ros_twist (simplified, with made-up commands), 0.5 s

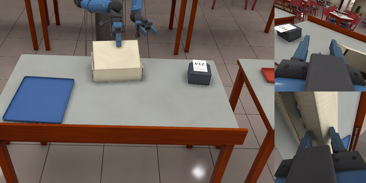R 530 78 143, 65 6 -76, 76 7 65, 47. L 453 266 183, 95 32 -1, 32 -95 5, 54. Base. Camera 2048 33 1045, -77 9 -63, 7 100 5

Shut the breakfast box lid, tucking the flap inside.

right_twist: {linear: {x: -0.027, y: -0.004, z: -0.035}, angular: {x: -0.03, y: 0.27, z: 0.01}}
right_gripper: {position: 0.069}
left_twist: {linear: {x: -0.006, y: 0.025, z: 0.016}, angular: {x: 0.00, y: -0.02, z: 0.06}}
left_gripper: {position: 0.054}
cmd_vel: {linear: {x: 0.000, y: 0.000}, angular: {z: 0.000}}
